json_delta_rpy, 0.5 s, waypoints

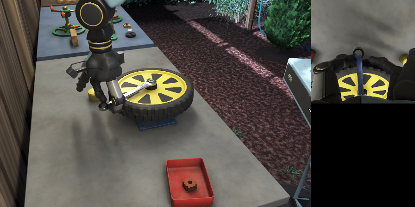R 725 94 108, 0 0 -100, 70 -72 0, 31, tips 0 -29 159, 30 125 157, 0 25 160, -30 125 157. Camera 498 766 563, 10 -83 -54, -99 -12 0

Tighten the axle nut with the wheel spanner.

{"arm": {"position": {"x": 32.1, "y": -41.4, "z": -0.7}, "rotation": {"roll": -0.2, "pitch": 0.1, "yaw": -16.5}, "grip": 0.10, "thumb": {"thumb_x": 0.0, "thumb_y": 10.0, "thumb_z": -4.0}, "index": {"index_x": 0.0, "index_y": -0.1, "index_z": 0.1}, "middle": {"middle_x": 0.0, "middle_y": 0.1, "middle_z": -0.1}, "ring": {"ring_x": 0.0, "ring_y": 0.2, "ring_z": 0.4}}}
